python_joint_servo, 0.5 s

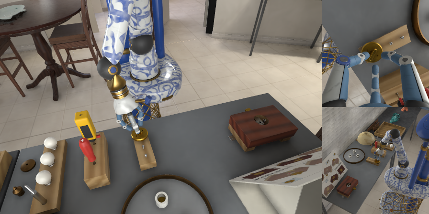R joints 5 19 -38 133 47 36 -16, 368 -178 93, 23 12 -97, 42 -91 -1, 34, tips 0 -25 146, 22 12 146, -22 12 147. Torso joints 517. Base. Camera 868 -291 649, -67 30 -68, 46 89 -5
arm.servo_j([0.094, 0.333, -0.663, 2.319, 0.825, 0.626, -0.275])
arm.gripper.move(0.034)
arm.move_thumb(0.000, -0.025, 0.146)
arm.move_index(0.022, 0.012, 0.146)
arm.move_middle(-0.022, 0.012, 0.147)
torso.move(0.517)
base.move(0.000, 0.000, 0.000)

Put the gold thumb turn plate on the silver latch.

arm.servo_j([0.134, 0.389, -0.609, 2.325, 0.915, 0.589, -0.351])
arm.move_middle(-0.022, 0.013, 0.147)
